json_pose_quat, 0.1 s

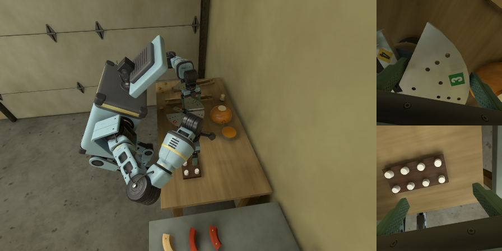R 420 -362 1025, 1 0 -100, 0 -100 0, 110. L 484 94 939, 2 -5 -100, 96 28 0, 106. Base. Camera 331 -851 1769, 9 66 -74, 99 -14 0
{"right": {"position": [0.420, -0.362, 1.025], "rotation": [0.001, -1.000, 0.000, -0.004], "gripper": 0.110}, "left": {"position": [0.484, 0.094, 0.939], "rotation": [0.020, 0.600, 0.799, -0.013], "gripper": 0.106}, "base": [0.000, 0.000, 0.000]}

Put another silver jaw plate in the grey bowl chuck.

{"left": {"position": [0.484, 0.094, 0.938], "rotation": [0.021, 0.601, 0.799, -0.013], "gripper": 0.097}}
